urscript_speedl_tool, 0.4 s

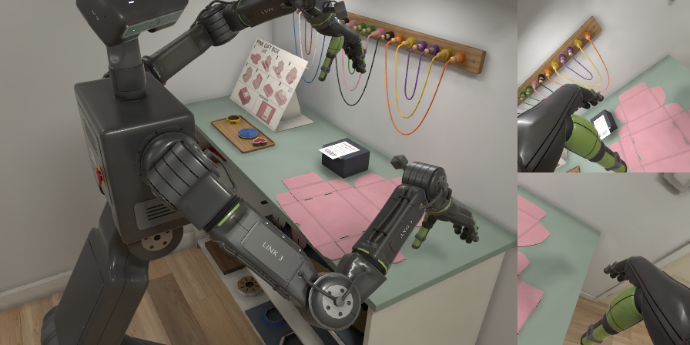R 389 653 804, -4 99 10, 94 0 34, 96, tips 15 -12 123, 21 106 124, 4 106 125, -13 107 122, -28 104 102. L 197 362 1083, 0 100 0, -88 0 -48, 96, tips 15 12 123, 21 -106 124, 4 -106 125, -13 -107 122, -28 -104 102. Base. Camera 1614, -1 51 86, 100 2 0

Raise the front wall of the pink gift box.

speedl(in_tool([0.172, 0.005, 0.120, 0.33, -0.10, -0.03]), a=5) # right
rq_move(0) # right
set_thumb([0.000, 0.000, 0.000]) # right
set_index([0.000, 0.000, 0.000]) # right
set_middle([0.000, 0.000, 0.000]) # right
set_ring([0.000, 0.000, 0.000]) # right
set_little([0.000, 0.000, 0.000]) # right
speedl(in_tool([-0.001, 0.000, 0.000, 0.00, 0.00, 0.00]), a=5) # left
rq_move(0) # left
set_thumb([0.000, 0.000, 0.000]) # left
set_index([0.000, 0.000, 0.000]) # left
set_middle([0.000, 0.000, 0.000]) # left
set_ring([0.000, 0.000, 0.000]) # left
set_little([0.000, 0.000, 0.000]) # left
set_base([0.000, 0.000, 0.000])
